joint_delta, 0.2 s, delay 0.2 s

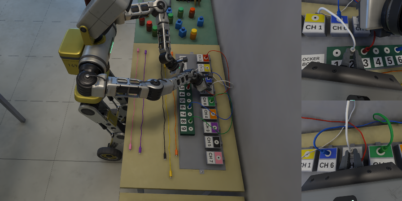R joints 76 -6 -110 43 53 -38 63, 654 57 51, 67 17 -73, 24 -97 0, 12. L joints 85 32 -121 106 24 -55 98, 516 102 55, 68 -12 -72, -18 -98 -1, 12. Torso joints 431. Base. Camera 381 -786 1205, -5 52 -85, 99 11 0

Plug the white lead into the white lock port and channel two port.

R501501508501519491478488 L501499501496520508488488 T498 B500500500
